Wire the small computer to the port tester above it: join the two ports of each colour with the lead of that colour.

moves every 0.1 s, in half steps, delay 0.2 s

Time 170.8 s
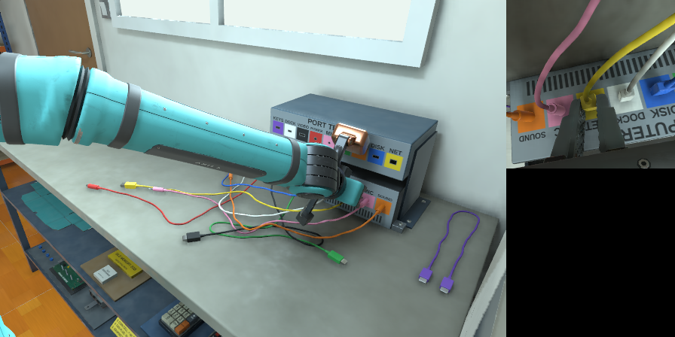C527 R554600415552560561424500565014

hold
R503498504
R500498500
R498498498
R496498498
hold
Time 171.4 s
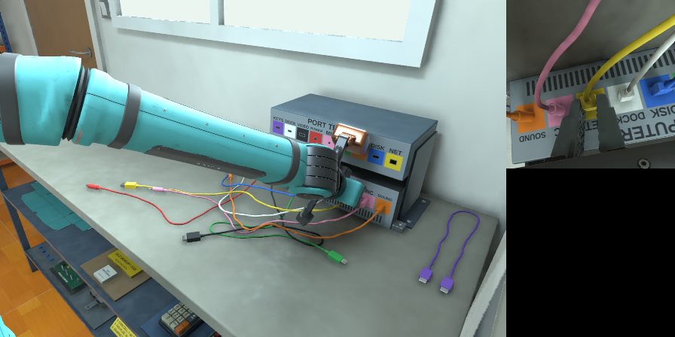C527 R554600415552559561424500565014

hold
hold
R498498500500500500510
R498498500500500500505
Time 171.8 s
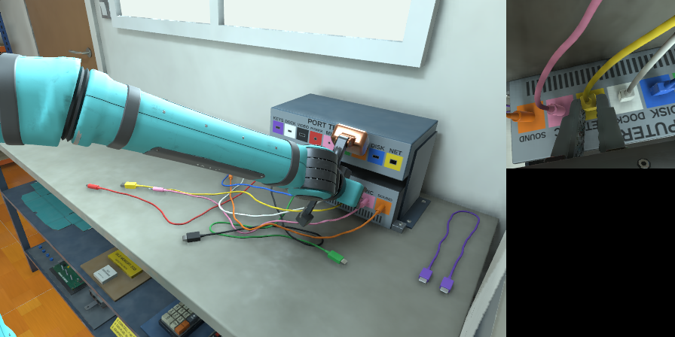C527 R554600415553559562424500565014

hold
R498496500
R496498498
R482506482
R470514468
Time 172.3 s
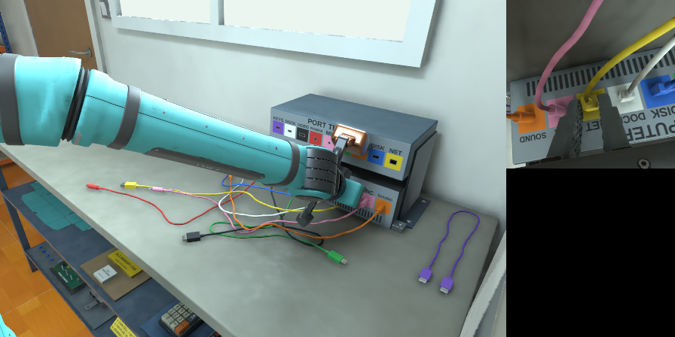C527 R554600414553559562424500565019

R470512468
hold
hold
hold
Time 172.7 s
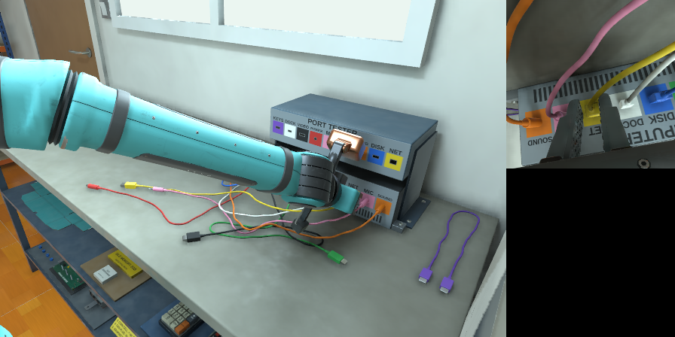C527 R550601410553558562424500565019

R498498500500500500490
hold
hold
hold
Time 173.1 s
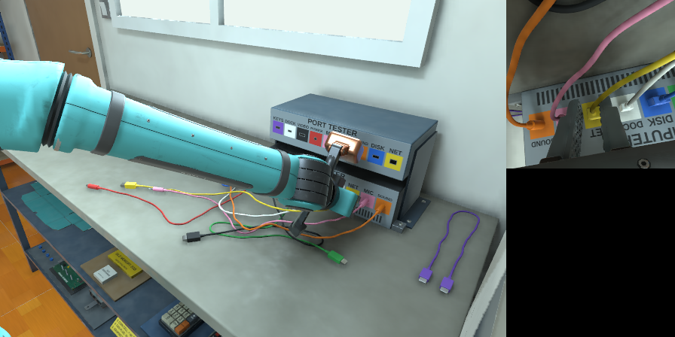C527 R550602410553559562424500565007

hold
hold
R503498506
R508498513
R516498520
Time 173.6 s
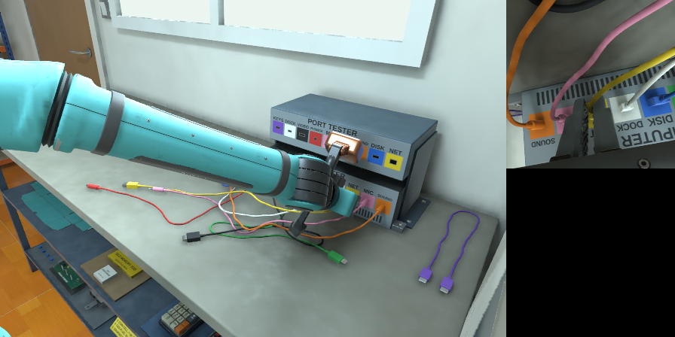C527 R550602410553559562424500565007

R517498522
R518498520
hold
hold
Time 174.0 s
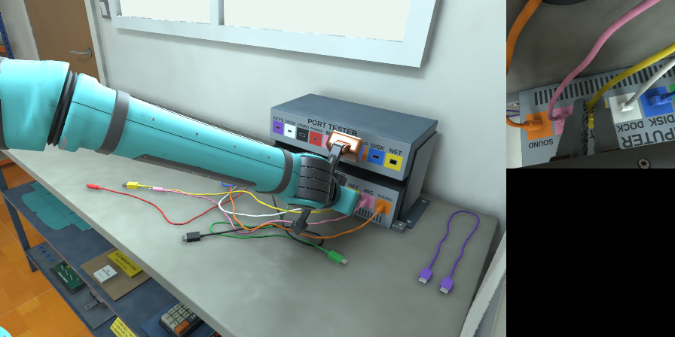C527 R551602411552559561424500565007

R509498511
R502498502
R498498500
R496498498
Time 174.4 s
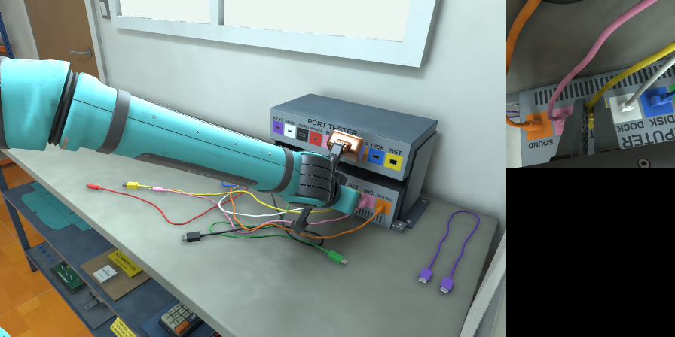C527 R551602411552560561424500565007

R496498498
hold
R496496498500500500500
hold
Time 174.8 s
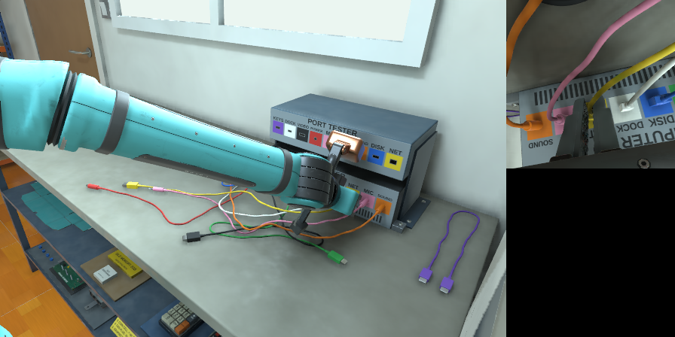C527 R551602411552559562424500565007

hold
hold
R498498500500500500516
hold
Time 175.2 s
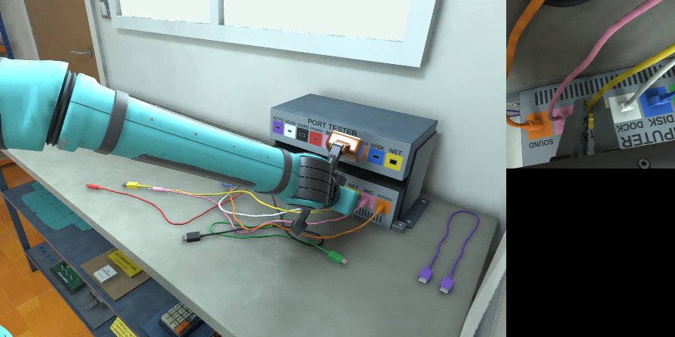C527 R551602411552559561424500565007

hold
hold
R493484491
R485464478498500502500
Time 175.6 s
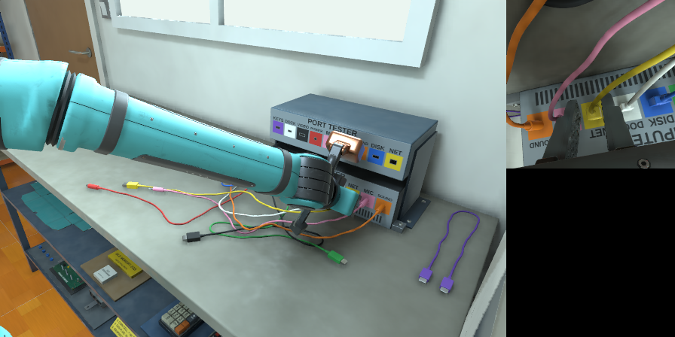C527 R551602411552559561424500565023

R477440455491500507500
R475426428480498518500
R478426401466498528504
R487440375453498540500
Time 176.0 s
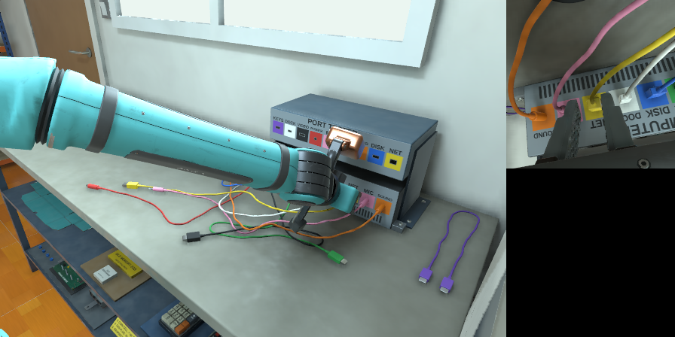C527 R548596406551562560424500565023

R498450359444498547500
R509456346439498551500
R528458344442498545500
R547458351451496538500
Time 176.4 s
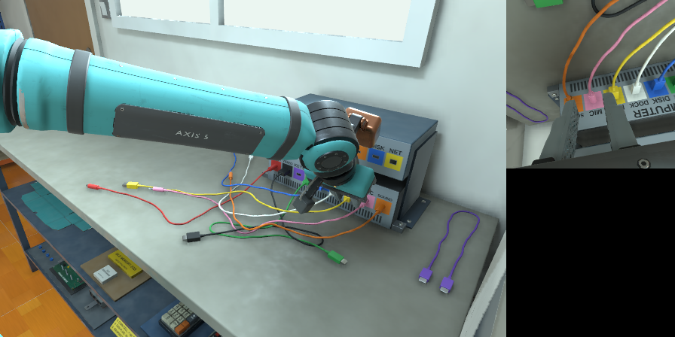C527 R547586384531587539422499563027

R569470382455496535500
R592492429455498537500
R606516475451500540500
R605536515446502544500
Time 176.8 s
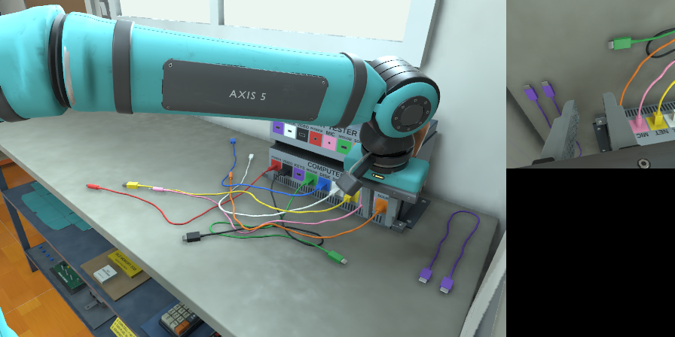C527 R557581363511598514421500562027

R598548536444504545500
R591556548444504543500
R584564551448504542500
R567566543457502535500
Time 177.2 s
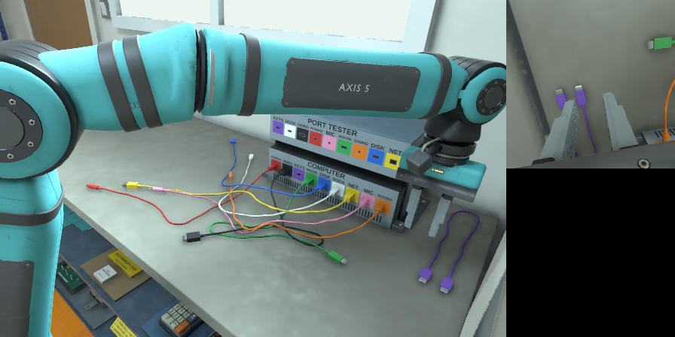C527 R572586366489599487422500563027

R548562532470502527500
R526544519482500516500
hold
hold
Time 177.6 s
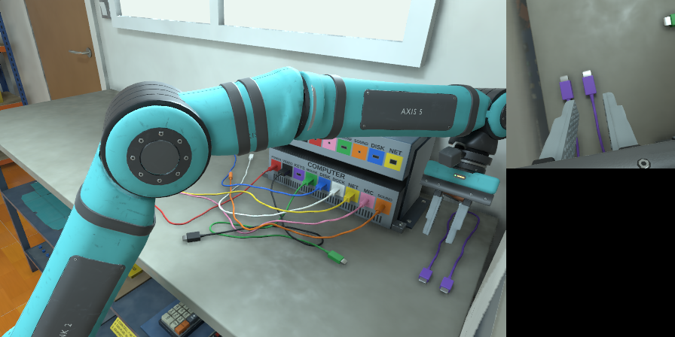C527 R584597372471589466423500564027

hold
hold
hold
hold
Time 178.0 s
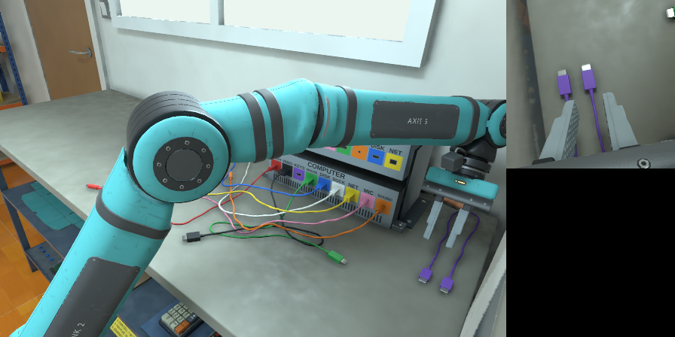C527 R584599373469588463423500564027

R484514482
R470532466
R465548459500502500500
R472554468
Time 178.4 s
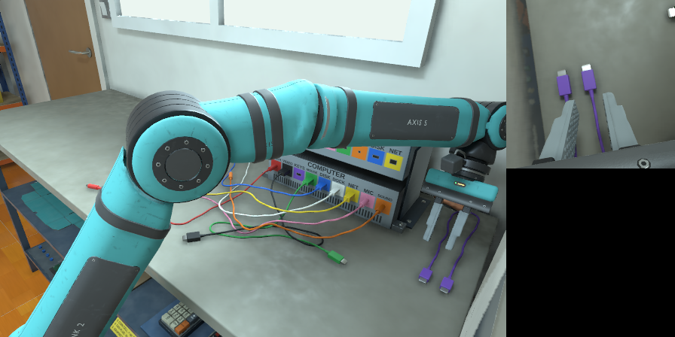C527 R583601371469588463423500564027

R482552482
R491542493
R494524497
hold
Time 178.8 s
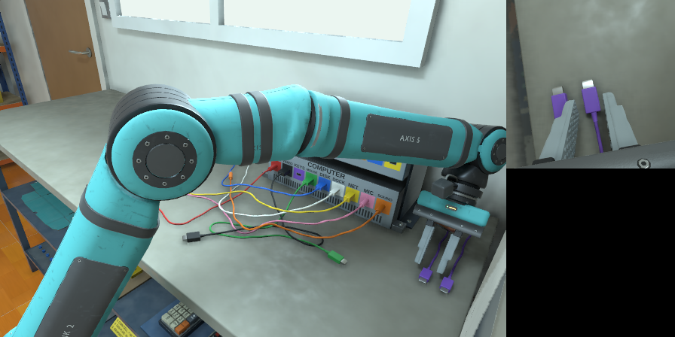C527 R580610367469588464424500565027

hold
hold
R498496500500500498473
hold
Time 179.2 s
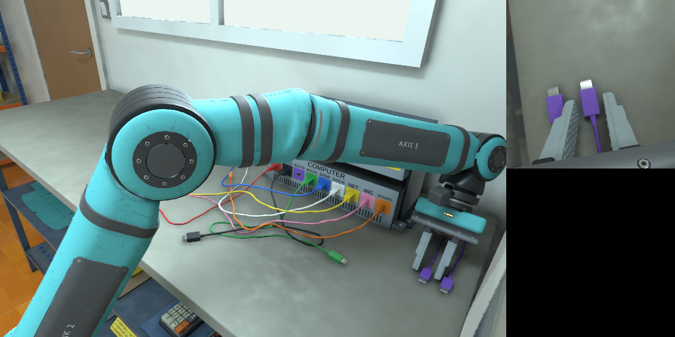C527 R579612367469588464424500565027

hold
R498498500500500500500
R498492500
R498482500
R498468500
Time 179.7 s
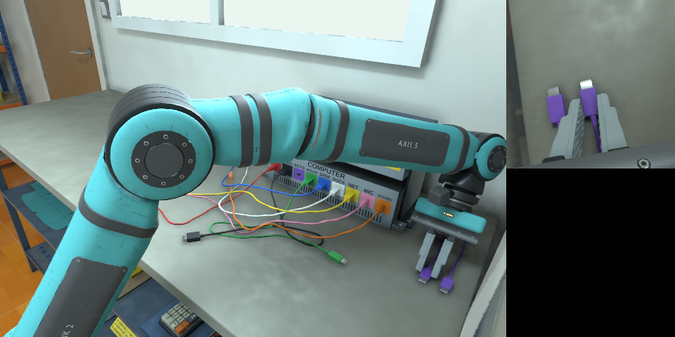C527 R580612367469588464424500565016

R496454500
R496446500
R498444500
R498454500
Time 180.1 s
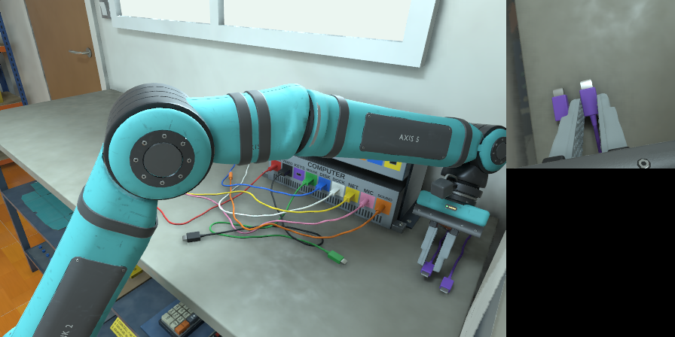C527 R579605367469588464424500565016

R498472500
hold
hold
hold
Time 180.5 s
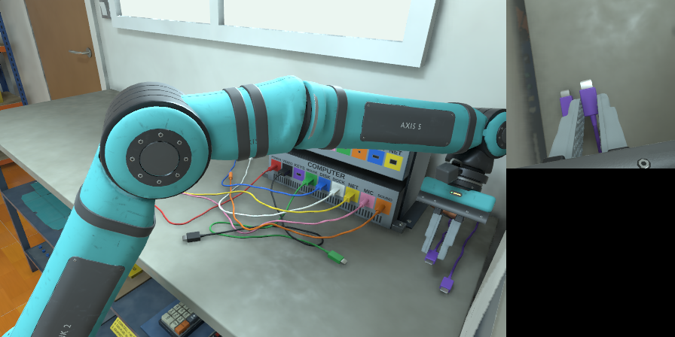C527 R580600367469588464424500565016

R481468504502508496500
R463440507507520493500
R430412513514540486500
R403404520517556480500
R380404527517566476500
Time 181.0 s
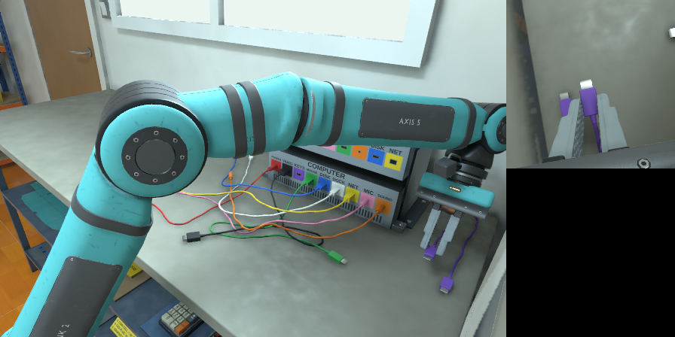C527 R576595368469589467428500569016

R367410534515570474500
R358420541513566475500
R353428546511562477500
R349438550506556481500
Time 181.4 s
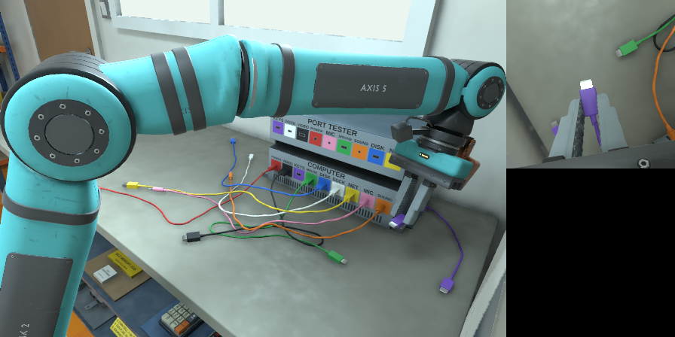C527 R557580372473595487458501591016

R348444554504552482500
R348450554502548484500
R346452555502546486500
R346454555501544488500
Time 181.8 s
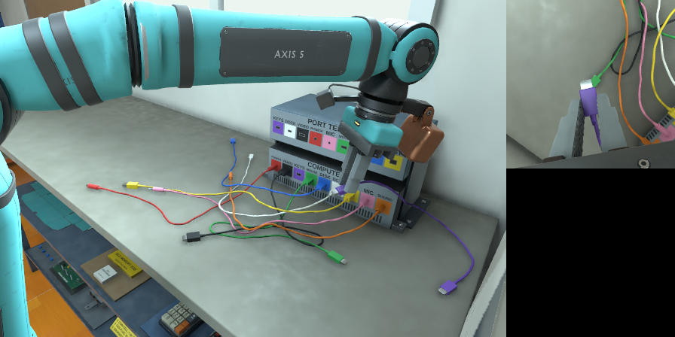C527 R533570380482598497489501599016

R346456557501542490500
R345460559499542490500
R345462559499542492500
R345464559499542492500
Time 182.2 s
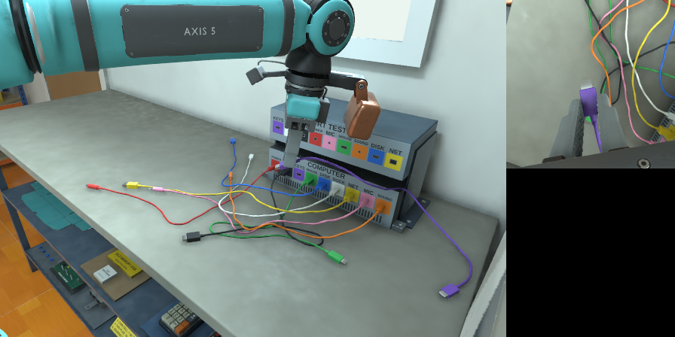C527 R508563389490599501514500599016

R345466559499542492500
R345468561499544494500
R345470561497546494500
R345476563499546496500
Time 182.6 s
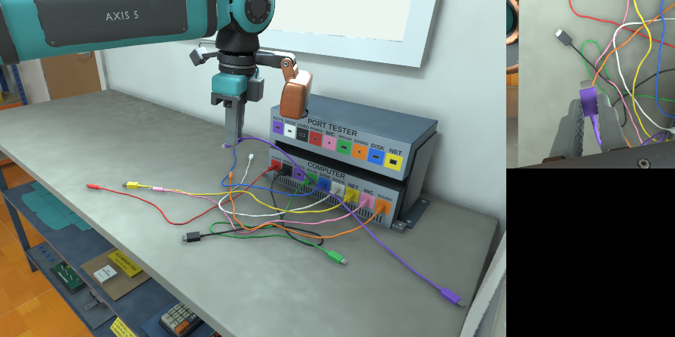C527 R482558399496600502538500593016

R351482564498550498500
R377492563500560502500
R416506562503570504500
R477522552507578507500
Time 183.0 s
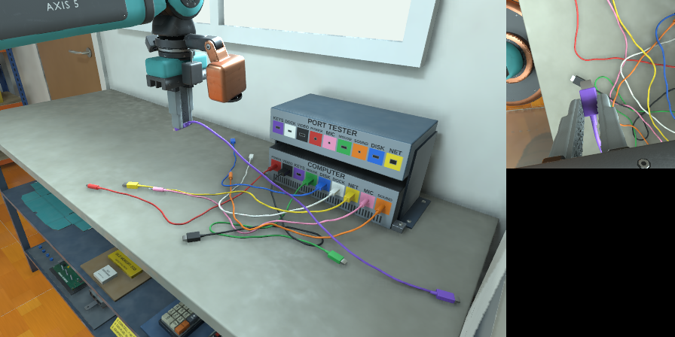C527 R457554409500600501562499579016

R535534541511582507500
R591544528515582508500
R627550518517582506500
R648554510520580504500
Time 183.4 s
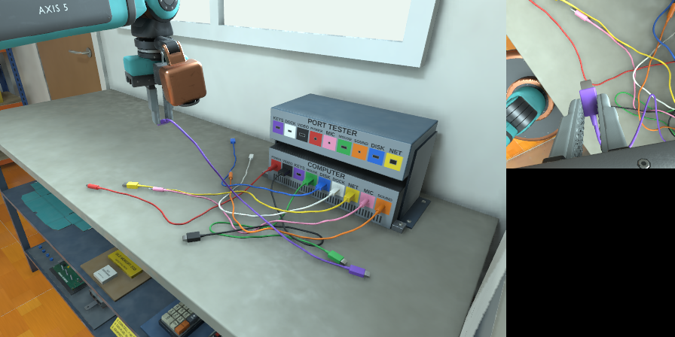C527 R456559418497600507592500539016

R656558507520578500500
R658564510522576499500
R658570514525576495500
R653580521529576492500
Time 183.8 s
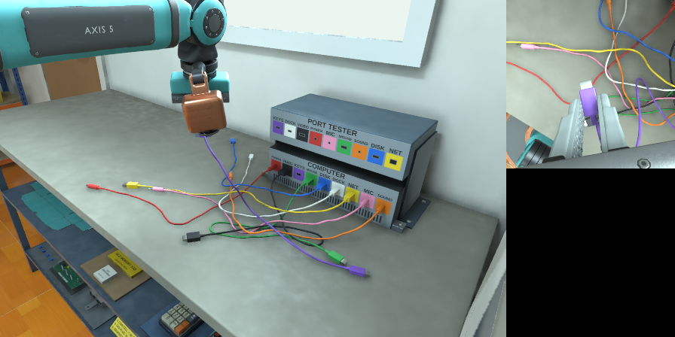C527 R481569421500598520600501495016

R646588528532574486500
R633596535532566484500
R618598541529558481500
R597590544522544483500
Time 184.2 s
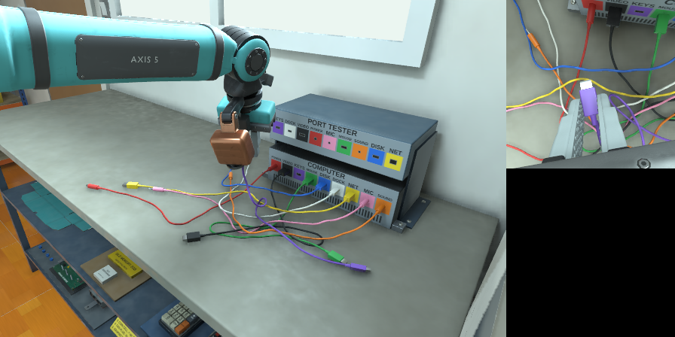C527 R503581425514594531591500459016

R577576544516532486500
R558556537511520489500
R538540531
R522522521
